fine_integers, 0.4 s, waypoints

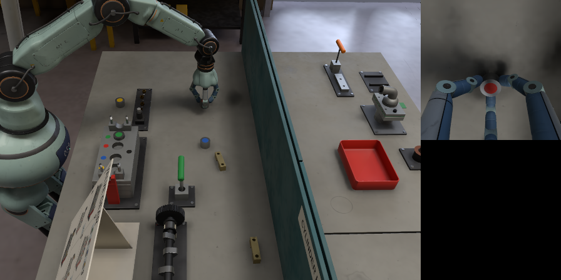R 576 159 25, 0 -1 -100, 85 -52 0, 30, tips 0 -24 146, 20 12 146, -18 10 146. Base. Camera 499 -1082 977, 6 73 -68, 100 -6 3
57550,15949,2498,27368,15308,-49,2968,0,-2400,14611,2024,1157,14601,-1849,1038,14635,0,0,0

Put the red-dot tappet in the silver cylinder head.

57034,14396,5760,27367,15307,-43,1468,0,-1152,14075,422,256,13899,-232,167,13817,1,3,0
